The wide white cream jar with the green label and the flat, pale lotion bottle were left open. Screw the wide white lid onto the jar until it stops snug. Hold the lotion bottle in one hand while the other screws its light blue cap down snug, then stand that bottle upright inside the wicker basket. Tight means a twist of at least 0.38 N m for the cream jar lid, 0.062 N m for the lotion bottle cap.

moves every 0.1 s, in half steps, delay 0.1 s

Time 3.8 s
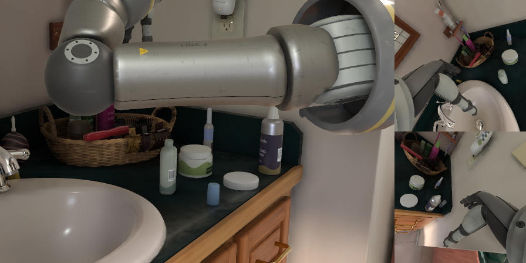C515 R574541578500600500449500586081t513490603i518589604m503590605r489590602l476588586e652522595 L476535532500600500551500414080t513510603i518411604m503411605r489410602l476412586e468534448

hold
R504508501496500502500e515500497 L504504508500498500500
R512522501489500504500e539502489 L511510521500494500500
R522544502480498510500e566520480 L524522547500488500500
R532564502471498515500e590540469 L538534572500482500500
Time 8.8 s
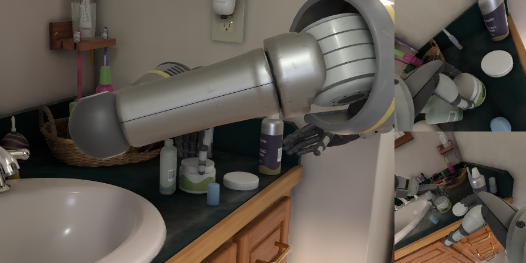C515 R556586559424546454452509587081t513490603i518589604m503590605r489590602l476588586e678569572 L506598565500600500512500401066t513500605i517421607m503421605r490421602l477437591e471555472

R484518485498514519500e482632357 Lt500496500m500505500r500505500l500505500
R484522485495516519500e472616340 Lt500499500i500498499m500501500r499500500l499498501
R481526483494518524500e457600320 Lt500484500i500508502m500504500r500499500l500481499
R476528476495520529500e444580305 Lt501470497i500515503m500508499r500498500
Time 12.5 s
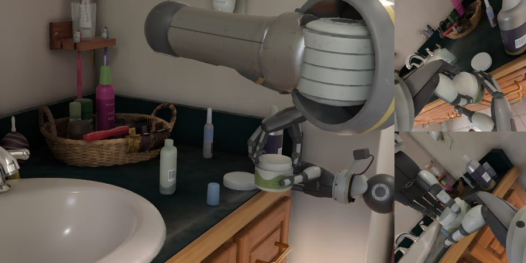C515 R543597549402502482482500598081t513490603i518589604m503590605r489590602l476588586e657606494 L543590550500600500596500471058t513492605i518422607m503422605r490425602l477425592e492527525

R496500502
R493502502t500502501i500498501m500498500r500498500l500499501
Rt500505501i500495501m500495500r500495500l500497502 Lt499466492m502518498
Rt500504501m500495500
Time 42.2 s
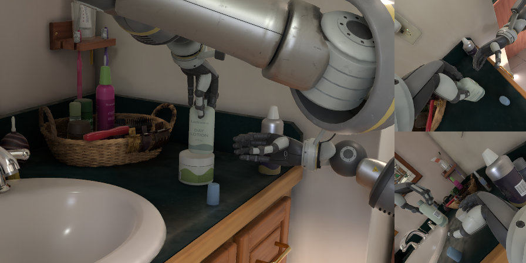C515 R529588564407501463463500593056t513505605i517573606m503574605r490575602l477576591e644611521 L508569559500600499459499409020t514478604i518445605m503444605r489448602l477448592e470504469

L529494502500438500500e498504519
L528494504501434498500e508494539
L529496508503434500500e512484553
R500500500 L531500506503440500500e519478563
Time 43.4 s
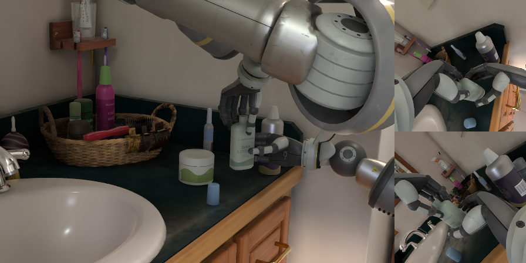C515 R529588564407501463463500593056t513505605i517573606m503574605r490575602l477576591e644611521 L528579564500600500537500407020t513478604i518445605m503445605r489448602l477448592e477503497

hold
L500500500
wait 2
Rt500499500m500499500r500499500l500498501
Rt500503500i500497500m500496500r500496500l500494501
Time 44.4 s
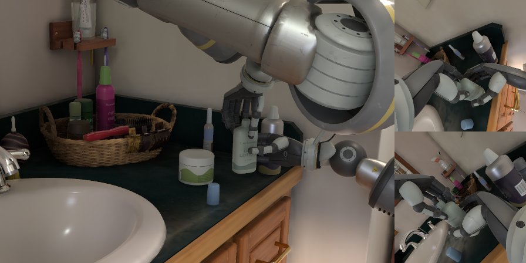C515 R529588564407501463463500593049t513508605i517570606m503569605r490569602l477570592e644611521 L529580564500600500537500407020t513478604i518445605m503444605r489448602l477448592e478505500

Rt500503500i500496500m500495500r500495500l500496500
Rt500504500i500495500m500495500r500495500l500495500
Rt500504500i500495500m500495500r500495500
Rt500504500i500494500m500495500r500495500l500496500
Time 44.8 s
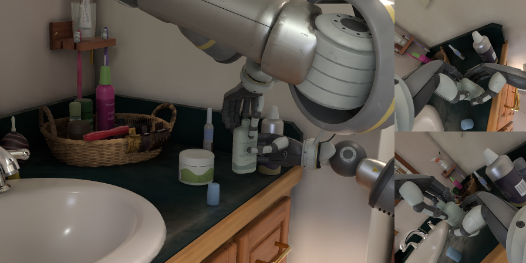C515 R529588564407501463463500593039t513512605i517564606m503563605r490563602l477564592e644611521 L529580564500600500537500407020t513478604i518445605m503444605r489448602l477448592e478505499

Rt500505500i500494500m500495500r500495500l500496500
Rt499505500i500494500m500495500r500495500l500495500
Rt499506500i500494500m500495500r500495500l500496500
Rt500506500i500494500m500494500r500495500l500495500
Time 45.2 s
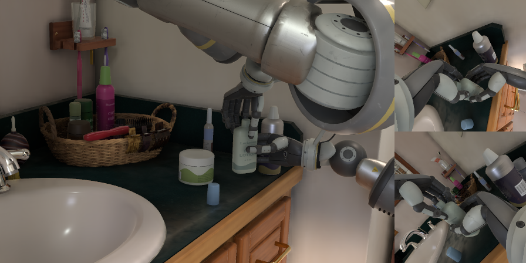C515 R529588564407501463463500593028t513517605i517557606m503557606r490557602l477559592e644611521 L529580564500600500537500407020t512478604i518445605m503445605r489448602l477448592e478505499

Rt500503499i500497499m500499499r500494500l500494500
Rt501513497i500493498m500497499r500498499
Rt502523493i500489496m500495497r500497499
Rt502528491i500487496m500494498r500496499
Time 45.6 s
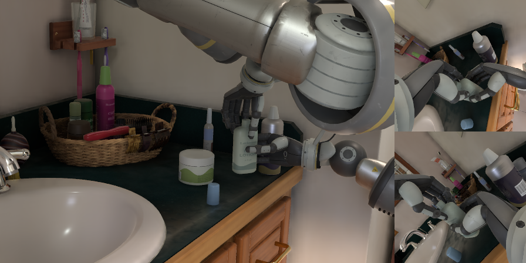C515 R529588564407501463463500593025t513518605i517555606m503555605r489555602l477554592e644611521 L529580564500600500537500407020t512478604i518446605m503445605r489448602l477448592e478505499

Rt502526491m500494497r500497499l500498500 Lt500476492i499513496m501507497
Rt502527491i499486495m501492497r500496499
Lt500478493i500512496
Rt502526491l501497499 Lt500490498i500505499m500503499r500502499
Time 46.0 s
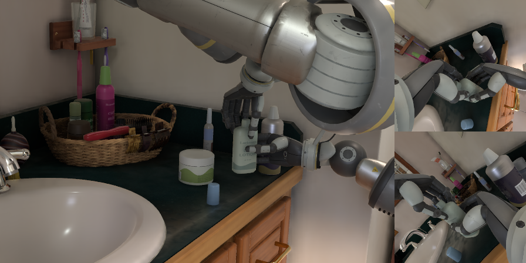C515 R529588564407501463463500593023t513520605i517555605m503555605r489555602l477553592e644611521 L529580564500600500537500407020t512478604i517446605m504445605r489448602l477448592e478505500

Lt500500499i501500500m499500500r500499500
Lt500501500i500499500m499499500l500499500
Lm500499500
Li500499500m500499500r500499500l500498500
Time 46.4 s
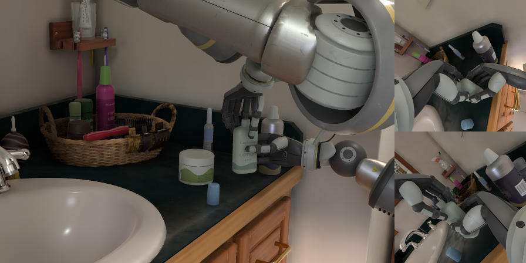C515 R529588564407501463463500593023t514519605i517555605m504554605r489554602l477552592e644611521 L529580564500600500537500407024t512481604i518444606m503443606r489446602l477448592e478505500

Lt500501500i500498500m500498500r500498500l500497500
Rt501527491m500494498r501496499l500499500 Lt500505500i500494500m500495500r500493500l500493500
Lt500508500i500491500m500492500r500489500l499487500
Lt500509500i500490500m500491500r500489500l500486500
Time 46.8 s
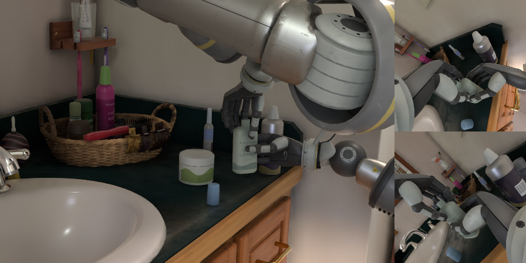C515 R529588564407501463463500593023t514519605i517555605m504555605r489553602l477552592e644611521 L529580564500600500537500407030t512483604i518440606m503440606r489442603l477443592e478505499

Lt500505500r500492500l500489500
hold
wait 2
Rt499527491
L500490500
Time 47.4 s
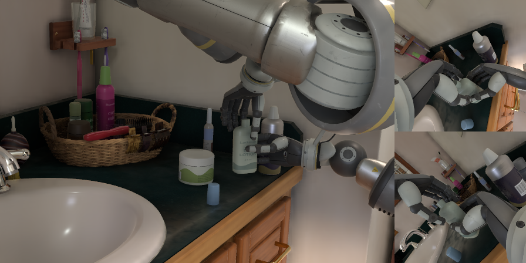C515 R529588564407501463463500593023t514519605i517555605m504555605r490553602l477552592e644611521 L529580564500600500537500407045t512490604i518432606m503432606r489432603l477429592e478505499

L500474500
L500444497
L496420495t500498500i500501500m500501500r500501500e504450465
L485436483500484500500l500502500e504456468
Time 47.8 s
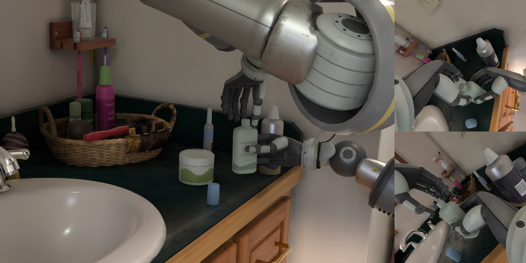C515 R529588564407501463463500593023t513519605i517555605m504555605r490554602l477552592e644611521 L529571564500600500537500407045t512490604i518432606m503432606r489432603l477429592e478502497

L473478469498460499500e502482484
L462526458498444499500e497508500
L455554450500436500500e495520509
L456566449500434500500
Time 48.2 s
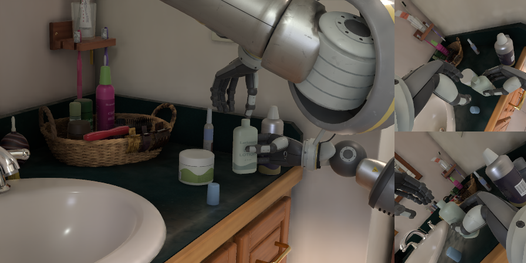C515 R529588564407501463463500593023t513519605i517555605m504555605r490554602l477552592e644611521 L523570556500600500563500422042t512488604i518433606m503433606r489432603l477431592e478497493

L460568451500436500500
L467578461499448502500
L474588472499466502500e495554526
L483578482500482500500e494554518
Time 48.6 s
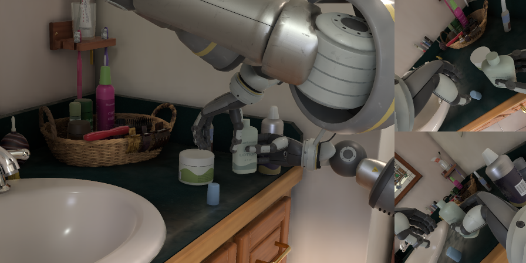C515 R529588564407501463463500593023t513519605i517555605m504555605r490554602l477552592e644611521 L515585547500600500589500455042t512488604i518433606m503433606r489432603l477431592e476506497

L493554489500490500500e491556505
L498528496e493540499
Rt499527491i500486496l502499500 L500510500
hold
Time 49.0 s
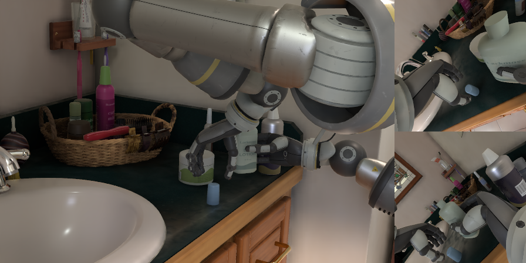C515 R529588564407501463463500593023t513519605i517555605m504555605r490554602l477552592e644611521 L513595545500600500592500461042t512488604i518433606m503433606r489432603l477431592e475516499

hold
hold
L500508500
L500520500
L500532500
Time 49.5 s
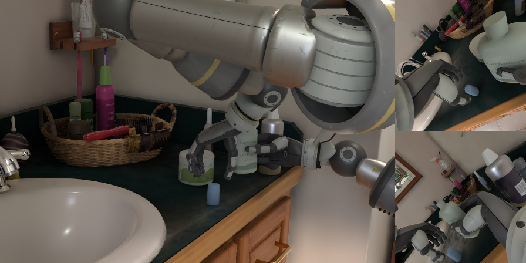C515 R529588564407501463463500593023t513519605i517555606m504555605r490554602l478552592e644611521 L513596545500600500592500461042t512488604i518433606m503433606r489432603l477431592e475517499

L500538500e498536506
L500534500e496540502
Rt498526491r501495498l500499499 L500526500t500499500i500502499m500503499r500502500l500501500e497534498
L500512500t500495500i500505499m500506499r500505500l500505500
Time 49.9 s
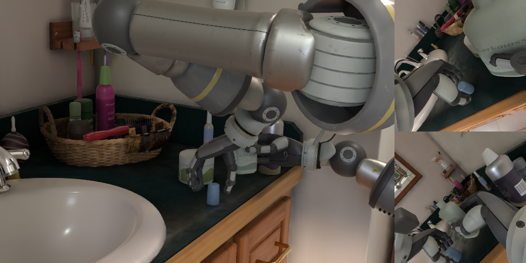C515 R529588564407501463463500593023t513519605i517555606m504555605r490554602l478552592e644611521 L513603545500600500592500461042t512488604i518433606m503433606r489432603l477431592e474524500

Li500505500r500505500
Lt500496500i500504500m500505500r500506500l500505500
L500502500t500496500i500504500m500504500r500506500l500505500
Lt500496500i500505500m500504500r500506500l500505500
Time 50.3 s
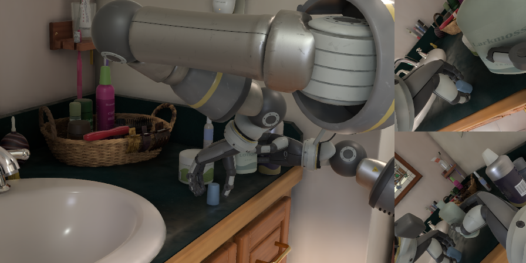C515 R529588564407501463463500593023t512519605i517555606m504555605r490554602l477553591e644611521 L513605545500600500592500461032t512484604i518438605m503439605r489438603l477436592e474526500

Lt500496500m500505500r500506500l500505500
Lt500496500i500504500m500504500r500506500l500505500
Lt500496500i500504500m500504500r500506499l500505500
Lt500496500i500504500m500505500r500506499l500505500
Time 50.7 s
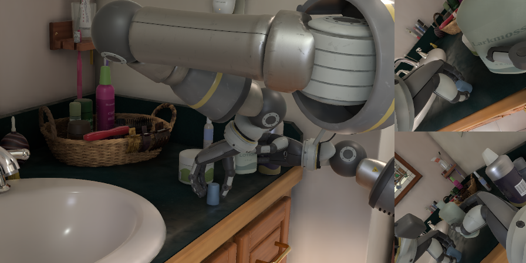C515 R529588564407501463463500593023t512519605i517555606m504555605r490554602l477553591e644611521 L513605545500600500592500461023t512479604i518443605m503444605r489445603l477442592e474526500

Rt500527491m500494498r500496498l500499500 Lt500496500i500504500r500506500l500505500
Lt501500500i500501500m500505500r500505500l500505500
Li500499500m500505500r500505500l500505500
Lt501490497i499505498m501501499r501500500l500502500
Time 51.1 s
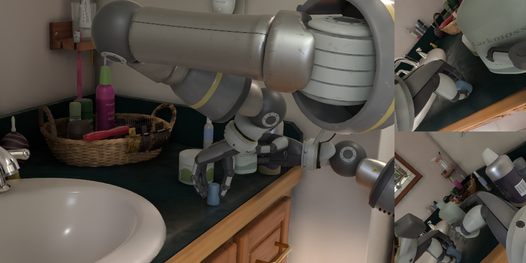C515 R529588564407501463463500593023t512519605i517555606m503555605r490554602l477553592e644611521 L513605545500600500592500461017t513477605i518446605m503448605r489452602l477449592e474526500

Lt501479493i499509497m501502498r500499500
Lt500483495i500507498
Lt501484495i500509498m500504498
Li500511497m500506498
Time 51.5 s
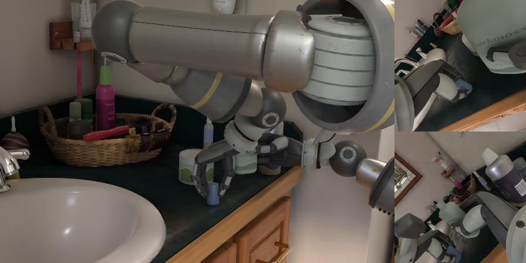C515 R529588564407501463463500593023t512519605i517555606m503555605r490554602l477553592e644611521 L513605545500600500592500461015t512474604i518445605m504448605r489453602l477451592e474526500

L500498500500498500500t502484495i499511497
L500484500500494500500
L500466500500488500500
L500436503500476500500
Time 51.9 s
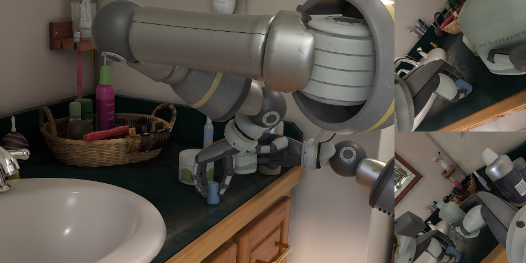C515 R529588564407501463463500593023t512519605i517555606m503555605r490554602l477553592e644611521 L513604545500600500593500463014t512474604i518446605m503448605r489453602l477451592e474525500

L505410506500466500500e508454509
L512394517500458500500e519442525
R502498501 L519388527500454500500i499512496m500506497e536414538
R502488504500502500500 L523388536500454500500t503481494i499513496m500507497e557382541
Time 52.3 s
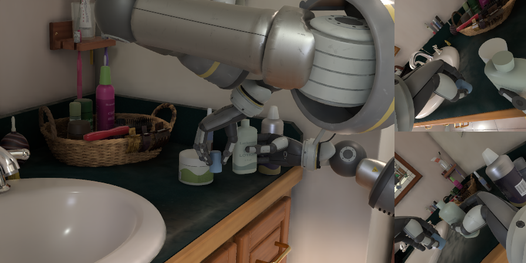C515 R529588564407501463463500593023t512519605i517555606m503555605r490554602l477553592e644611521 L514586547500600500599500485014t512474604i518446605m503448605r489453602l477451592e476517502

R502476507503504500500 L525388540499454502500t502483494i500512496e573364534
R505464509504506501500r500497499 L526390538498452499500t502484495i500511497m501506498e584368522
R506456512504506501500 L526396538498454499500t502482494i500512496e584386512
R506452515504508501500 L525416537496458495500t502480492i499514495m501507497e570426514
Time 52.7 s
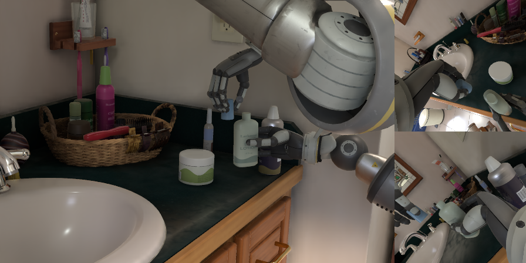C515 R530583565406502466465498594023t512519605i517555606m503555605r490554602l477553592e641612519 L519562555500600500598500520014t513474604i518446605m503448605r489453602l477451592e490490509

R506452515504508501500 L523442536495462491500t503477491i499515494m500508496e557456518
R504462511504506501500 L521472539490466480500i499515495e537486524
R503470510503504502500 L518492542488472470500t503478491e518512529
R502482504 L517504533489478471500t503480492i499513495m501507497
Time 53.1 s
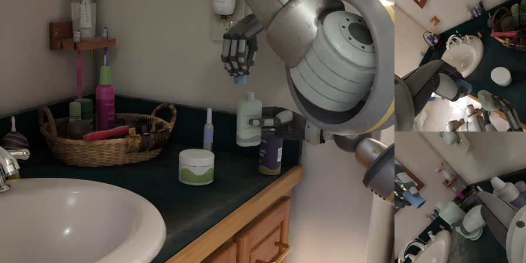C515 R531574568405502470470495595023t512519605i517555606m503555605r489554602l477553592e636612517 L525549563508600497588494547014t512474604i518446605m503449605r489453602l477451592e503479513

L512510524492482478500t503478491i499515495
L506504515494490488500t502481493i499513495m501506497
Lt502485496i500511497m500505498
Lm500506498
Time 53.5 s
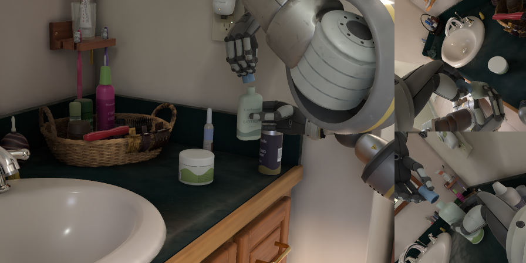C515 R531572569404502471471494596023t512519605i517555606m503555605r489554602l477553592e635612517 L528550569525597492579484559014t513474604i517446605m504448605r489453602l477451592e503484517

Lt502485495
L500502500
hold
L501502498502500501500
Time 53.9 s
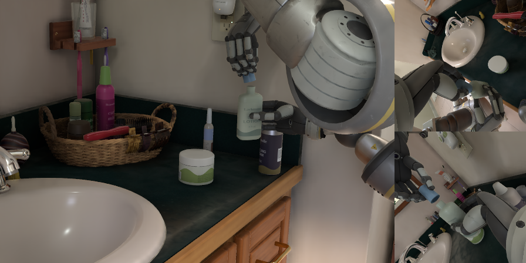C515 R531572569404501471471494596023t512519605i517555606m503555605r489554602l477553592e635612517 L528550569525597492579484559014t513474604i518446606m503449605r489453602l477451592e503484518

L500506497504500505500
L500512497505500509500
L501512498504500508500
L500510500
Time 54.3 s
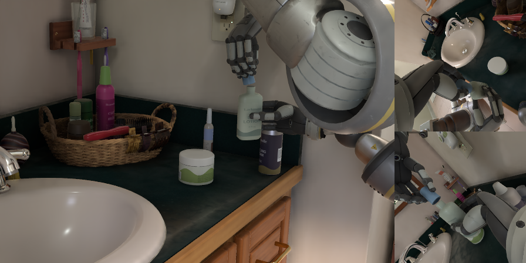C515 R531572569404501471471494596023t512519605i517555606m503555605r489554602l477553592e635612517 L528551568521598495580486559014t513474604i518446606m503449605r489453602l477451592e504483517

L503506500
L507502498
L511500496500500503500
L511500496501500506500
